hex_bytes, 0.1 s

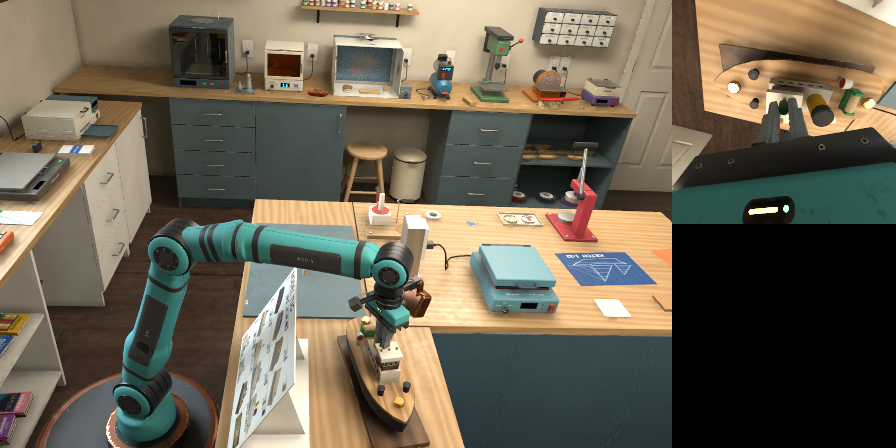R 172 920 1017, 1 100 0, -55 0 84, 13. Base. Camera 1127, 3 51 86, 100 -6 0

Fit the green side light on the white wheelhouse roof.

80280281D800800800EA0800800800
